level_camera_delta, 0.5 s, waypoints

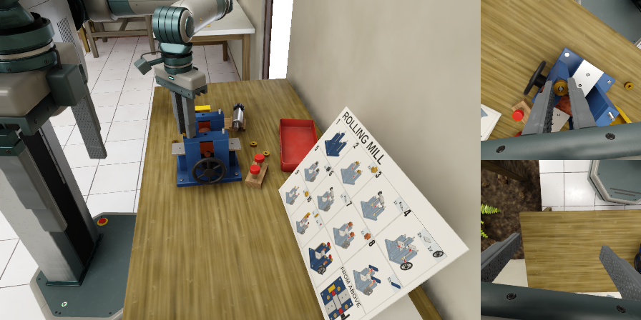R -220 285 316, 0 100 0, 2 0 100, 128. L -139 443 686, 0 100 0, -76 0 65, 22. Base. Camera 1424, 0 62 79, 100 0 0

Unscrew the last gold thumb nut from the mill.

R500500500500500500500 L500500500500628500515 B500501500
